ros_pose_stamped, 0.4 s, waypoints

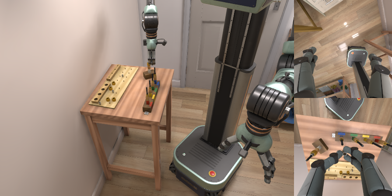R 184 -362 191, 5 3 -100, 78 63 6, 1, tips 0 -9 146, 12 9 147, -12 9 146. L 524 335 269, 0 0 -100, 0 -100 0, 126, tips 0 75 145, 12 -74 147, -12 -74 147. Base. Camera 972 410 850, -52 -56 -65, -69 72 -6
right_pose: {position: {x: 0.1836, y: -0.3621, z: 0.1911}, orientation: {x: 0.432, y: 0.901, z: 0.023, w: 0.018}}
right_gripper: {position: 0.0007}
right_thumb: {thumb_x: 0.0000, thumb_y: -0.0089, thumb_z: 0.1455}
right_index: {index_x: 0.0115, index_y: 0.0088, index_z: 0.1466}
right_middle: {middle_x: -0.0115, middle_y: 0.0089, middle_z: 0.1464}
left_pose: {position: {x: 0.5241, y: 0.3346, z: 0.2686}, orientation: {x: 1.000, y: 0.000, z: -0.001, w: 0.000}}
left_gripper: {position: 0.1261}
left_thumb: {thumb_x: 0.0000, thumb_y: 0.0751, thumb_z: 0.1454}
left_index: {index_x: 0.0115, index_y: -0.0741, index_z: 0.1465}
left_middle: {middle_x: -0.0115, middle_y: -0.0741, middle_z: 0.1465}
base: {forward: 0.0000, left: 0.0000, turn_left: 0.000}

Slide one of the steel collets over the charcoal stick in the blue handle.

right_pose: {position: {x: 0.1770, y: -0.3503, z: 0.1896}, orientation: {x: 0.430, y: 0.902, z: 0.028, w: 0.014}}
right_gripper: {position: 0.0000}
right_thumb: {thumb_x: 0.0000, thumb_y: -0.0067, thumb_z: 0.1445}
right_index: {index_x: 0.0115, index_y: 0.0067, index_z: 0.1461}
right_middle: {middle_x: -0.0115, middle_y: 0.0071, middle_z: 0.1456}
left_pose: {position: {x: 0.5240, y: 0.3342, z: 0.2688}, orientation: {x: 1.000, y: 0.000, z: -0.001, w: 0.000}}
base: {forward: 0.0000, left: -0.0001, turn_left: 0.000}
